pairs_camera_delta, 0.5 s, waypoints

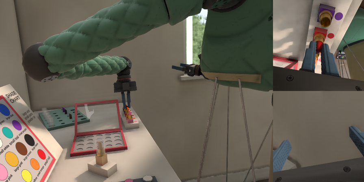R 270 -162 1443, -80 -25 54, 59 -21 78, 110. L -48 75 1114, 10 99 -5, 98 -9 17, 11. Base. Camera 1155, -5 -98 -20

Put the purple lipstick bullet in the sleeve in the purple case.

R: position x=+0 y=+0 z=+0 | L: position x=+0 y=+0 z=+0 grip=+12 | base forward=+0 left=+0 turn_left=+0.0
